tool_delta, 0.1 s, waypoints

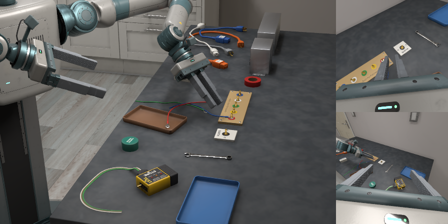R -189 542 1281, 85 44 29, 26 14 -96, 128. L 139 782 1631, 54 67 -51, -69 2 -72, 22. Camera 855, -1 45 89, 100 2 0

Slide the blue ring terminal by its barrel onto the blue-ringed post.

R500500500500500500500 L506479509524502479497
